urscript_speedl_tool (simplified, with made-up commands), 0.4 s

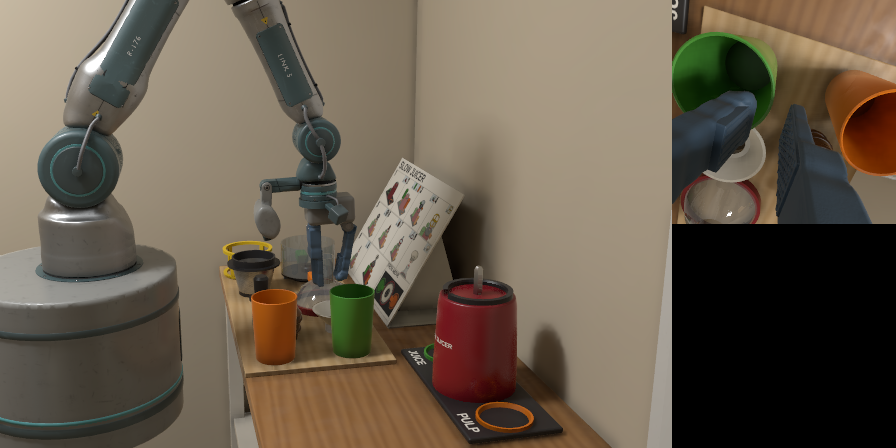R -25 458 1377, 4 100 0, -98 4 -20, 22. Camera 610, 0 25 97, 100 0 0

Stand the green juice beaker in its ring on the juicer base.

speedl(in_tool([0.020, -0.010, 0.017, 0.00, 0.00, 0.00]), a=5)
rq_move(194)
